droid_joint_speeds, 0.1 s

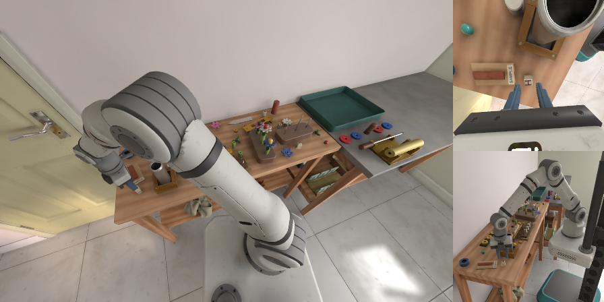R joints -64 34 96 0 50 115, 302 505 73, 0 0 -100, -77 -64 0, 32. Torso joints 443. Base. Camera -2 145 647, 61 -4 -79, -7 -100 0

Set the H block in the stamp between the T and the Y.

[-0.01, 0.04, 0.01, 0.00, -0.05, 0.01, 0.71, 0.000, 0.000, 0.000, 0.00]
